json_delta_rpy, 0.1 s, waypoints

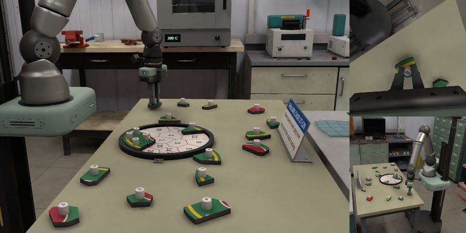R 339 225 34, 0 0 -100, 42 91 0, 16. Base. Camera 599 -1070 354, -14 95 -28, 99 14 -2

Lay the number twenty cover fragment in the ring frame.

{"arm": {"position": {"x": 8.3, "y": -47.2, "z": 43.7}, "rotation": {"roll": 0.0, "pitch": -0.1, "yaw": 11.5}, "grip": 0.00}, "base": {"forward": 0.0, "left": -0.1, "turn_left": 0.0}}
